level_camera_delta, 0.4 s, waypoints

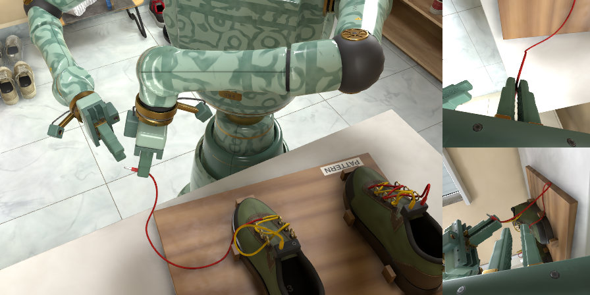R -203 719 618, 58 11 -81, -1 99 12, 14. L -138 676 541, -24 96 -17, 4 -16 -99, 6. Base. Camera 862, 0 75 66, 100 -1 0

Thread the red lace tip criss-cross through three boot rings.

R500500500 L497497505500495501495 B500500500
